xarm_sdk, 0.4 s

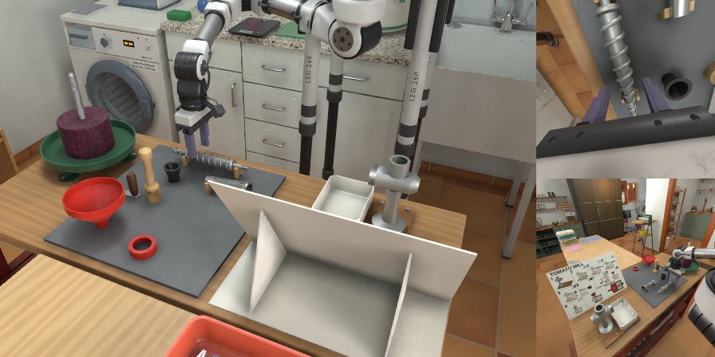R 518 -318 909, 0 0 -100, 100 0 0, 54. Base. Camera 1400 291 1558, -74 -34 -58, -41 91 -1
arm.set_servo_cartesian([518.1, -317.7, 908.7, 180.0, 0.1, 89.7])
arm.set_gripper_position(416)
base.move(0.0, 0.0, 0.0)

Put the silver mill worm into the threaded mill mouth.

arm.set_servo_cartesian([518.6, -317.8, 879.4, 180.2, -0.2, 89.7])
